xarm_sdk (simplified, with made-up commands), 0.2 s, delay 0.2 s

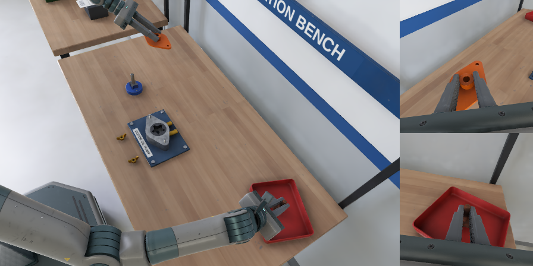R 833 -574 66, 83 3 -56, 4 -100 0, 13. L 786 234 177, 64 -52 -57, -63 -78 0, 31. Camera 384 -684 910, 35 46 -82, 86 -51 8
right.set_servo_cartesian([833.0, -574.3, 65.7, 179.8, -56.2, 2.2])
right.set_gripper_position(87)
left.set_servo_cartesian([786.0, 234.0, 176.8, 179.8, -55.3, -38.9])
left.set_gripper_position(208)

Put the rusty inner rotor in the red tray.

right.set_servo_cartesian([833.2, -573.5, 64.4, 179.9, -56.1, 2.1])
right.set_gripper_position(306)
left.set_servo_cartesian([786.0, 233.8, 177.1, 179.8, -55.3, -38.9])
left.set_gripper_position(7)
